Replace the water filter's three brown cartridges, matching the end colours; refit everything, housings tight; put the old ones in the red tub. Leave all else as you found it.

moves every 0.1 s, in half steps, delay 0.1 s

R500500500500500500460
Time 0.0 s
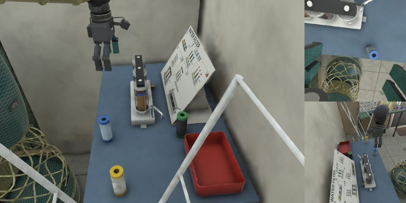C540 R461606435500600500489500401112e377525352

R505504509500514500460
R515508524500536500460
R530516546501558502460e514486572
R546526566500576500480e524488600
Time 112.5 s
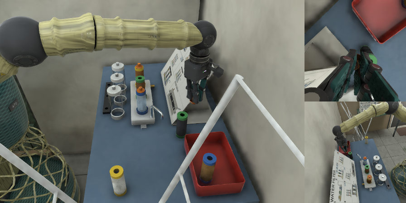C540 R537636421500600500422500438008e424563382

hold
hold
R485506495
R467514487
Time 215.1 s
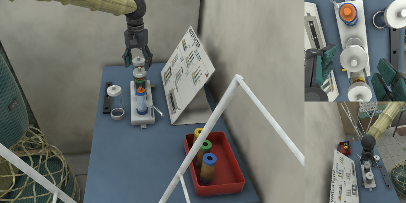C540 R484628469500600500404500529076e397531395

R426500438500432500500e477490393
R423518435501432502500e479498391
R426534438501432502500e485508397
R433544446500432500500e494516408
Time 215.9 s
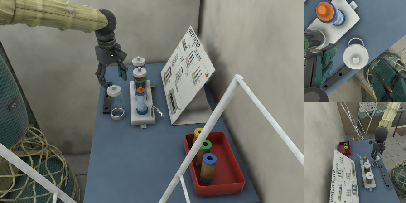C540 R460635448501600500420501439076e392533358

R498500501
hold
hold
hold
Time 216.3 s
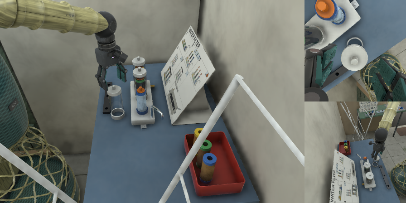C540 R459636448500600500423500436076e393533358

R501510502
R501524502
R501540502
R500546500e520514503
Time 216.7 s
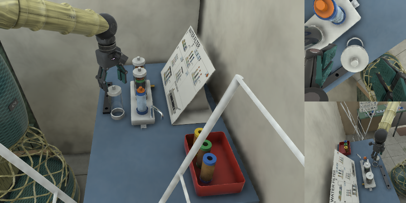C540 R459639448500600500423500437076e394534359

R500540500
R500528500502500499467
R498514501
R498504501500500500500
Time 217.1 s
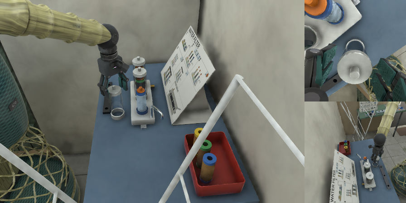C540 R460647448500600500423500437073e397536360

hold
R500498500
R500492500
R500482500500496500500
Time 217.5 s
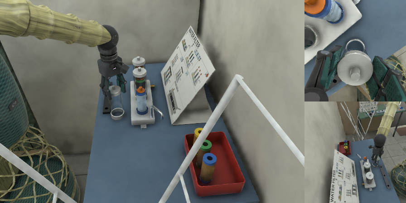C540 R459648448500600500423500437056e397536360

R500468500500472500500
R500458500500444500500e506520464
R503446501500416500500e514534452
R504438500500398500500e517540449
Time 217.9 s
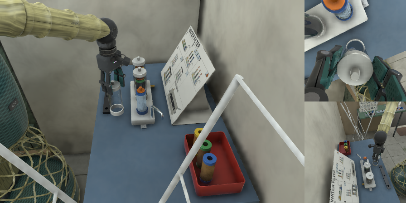C540 R459640448500600500445500417056e397538356

R506434500500394500500e519540454
R508436499500394500500e520538463
R513436500500394500500e521536471
R517438500500394500500e524536478
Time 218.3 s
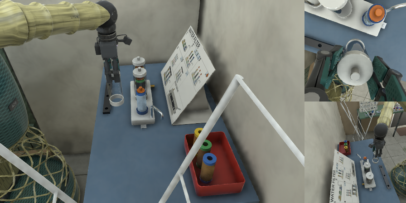C540 R461626448500600500521500402056e401546346

R522442501500396500500e524536485
R525446499500396500500e525536493
R532450499499398498500e527536498
R538454499499402498500e529534502
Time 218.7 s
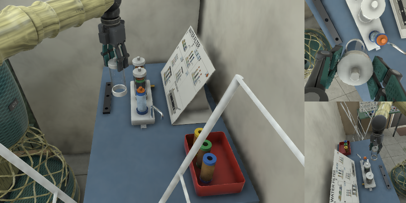C540 R466614447500600500584500446056e406554342

R544462497500404500500e531534508
R548470497500404500500e532536512
R552476498499402498500e533538513
R551482498501402497500e532536516
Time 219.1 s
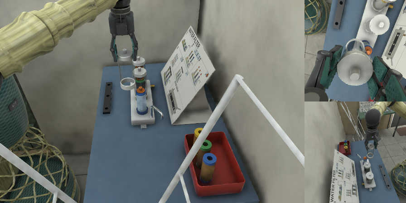C540 R476606447499600500599501516056e413562344

R548488497499404498500e529536515
R539502496499402498500e528540511
R529516498499400498500e527544505
R517530500499398498500e525546497
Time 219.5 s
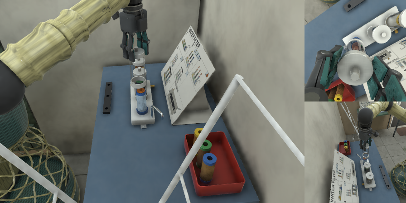C540 R485605446500600500562500579056e420570347

R506544500500396500500e519548489
R500556500500394500500e521556488
R500560500502394499500e520558486
R500562500500400500500e517554487
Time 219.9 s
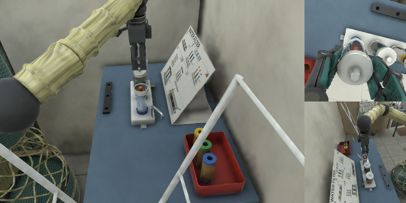C540 R487615446500600500488500599056e425581345

R498564501500416500500e515552488
R499562503500438500500e511546490
R500554500500468500500e507534491
R500542500
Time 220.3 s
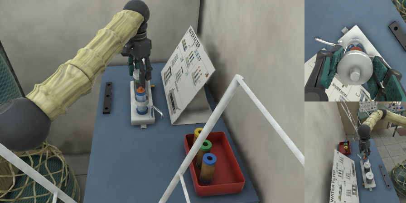C540 R487629446500600500437500578056e428592343

R498526501
R498516501
R498508501
hold
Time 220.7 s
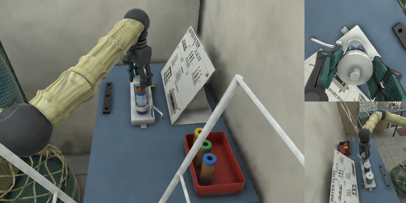C540 R487634446500600500436500577056e429596342

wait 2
R501500502
R501504502
R501506502
R500508500
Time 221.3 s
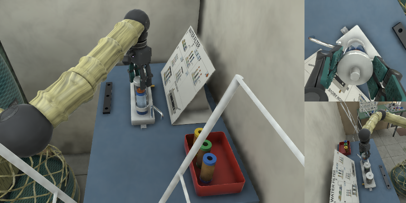C540 R487635446500600500436500577056e429596342

R500508500
R500508500
R498508501
R498508501
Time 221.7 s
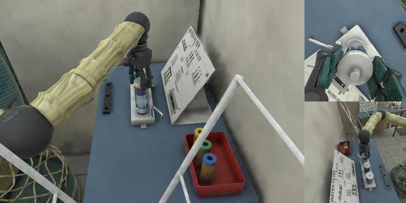C540 R487637446500600500436500577056e429597342

R500506500
R500498500
hold
hold
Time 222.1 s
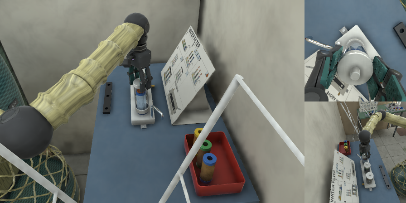C540 R486638446500600500436500577056e429597341

hold
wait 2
R502500499500542500500
R502500499500586500500e494480500
R502500499500604500500e494482500
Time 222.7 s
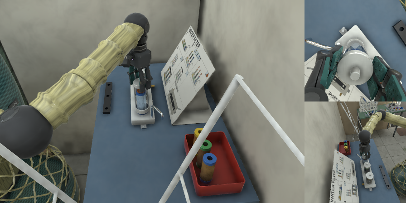C540 R486638446500600500446500584056e428595341

R504500499500604500500
R504500499500604500500e492476501
R504500499500606500500
R504500499500606500500e492474501
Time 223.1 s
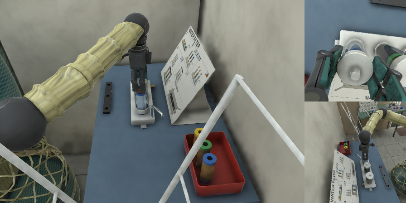C540 R486638446500600500520500598056e427591342

R504500499500606500500
R503500497500604500500e491474503
R503500497500604500500
R503500497500606500500e489470506
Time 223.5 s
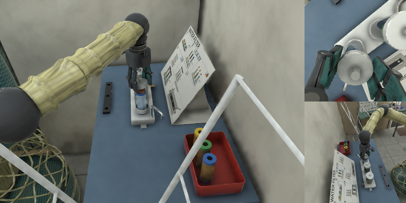C540 R487638446500600500583500556056e425585342

R503500497498606501500
R501500497499604503500e491470510
R500500496499606503500
R500500496499608503500e487466511
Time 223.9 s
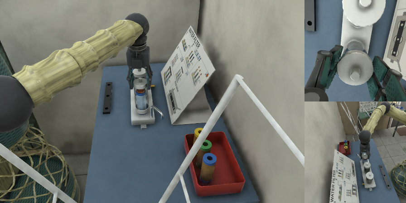C540 R487638446501600501598499481056e422578344

R500500496500608504500
R499500496500608504500e488466513
R499500498501610504500
R499500498501610504500e484464514
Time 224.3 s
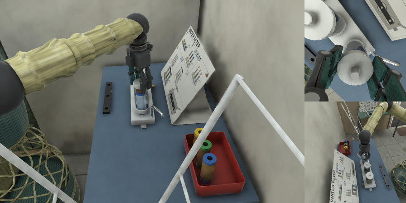C540 R487638446501600500555499416056e419570347

R497500499501610502500e484466514
R497500499501610502500
R497500499501610502500e480458520
R498500501501610502500
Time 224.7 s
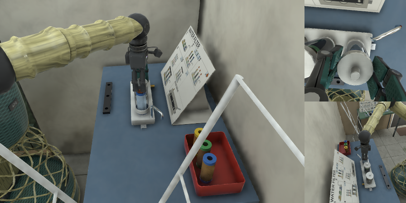C540 R487638446500600500476500403056e416561351

R498500501501612502500e476456528
R498500501500614500500e475456531
R498500501500614500500
R499500503498614501500e474450544
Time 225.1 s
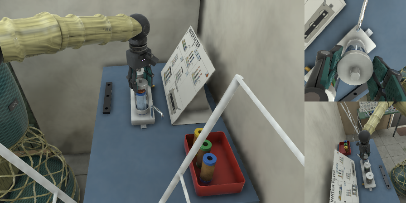C540 R487638446500600500412500453056e411552356

R499500503499616503500
R499500503501610502500e474456550
R499500503499584503500
R501500502499560503500
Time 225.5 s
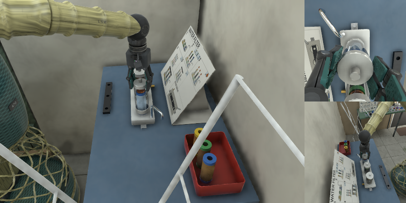C540 R487638446501600501407500536056e405541366

R500502504501552502500e469458567
R500502504501550502500e448436618
R501502502498540501500e447444622
R501500502497520499500e468470580
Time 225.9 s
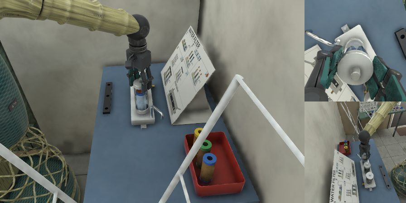C540 R487638446500600501430499571056e397532382

R501500502497480499514
R501500502499426498500
R501500502499390496500e530528436
R500500500499380498500
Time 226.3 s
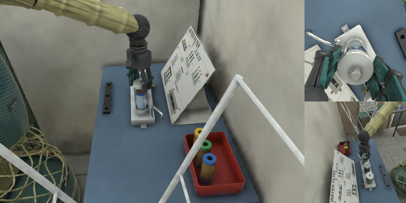C540 R487638446499600501420499560067e395530387

R500500500499380498500e537542427
R500500500499382498500
R500500500500382500500e535548434
R499500503500382500500
